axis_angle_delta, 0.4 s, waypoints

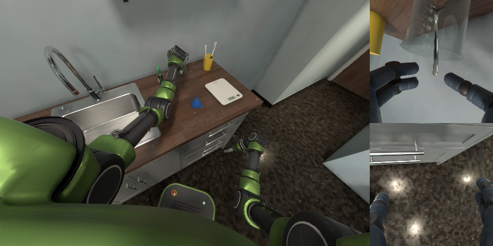R 550 -228 645, 39 6 -92, 68 -69 25, 126, tips 0 -75 146, 12 74 147, -12 74 147. L 953 290 1030, 87 -13 -48, 9 99 -10, 33, tips 0 26 130, 12 -25 131, -12 -25 131. Camera 103 20 1509, 53 15 -84, 28 -96 0

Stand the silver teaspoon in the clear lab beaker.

right position: 0.0 0.0 0.0
left position: -6.4 0.6 5.7; rotation: -0.16 -0.36 -0.92 0.1; gripper: 5.9; thumb: 0.0 1.3 0.7; index: 0.0 -1.3 0.7; middle: 0.0 -1.3 0.7
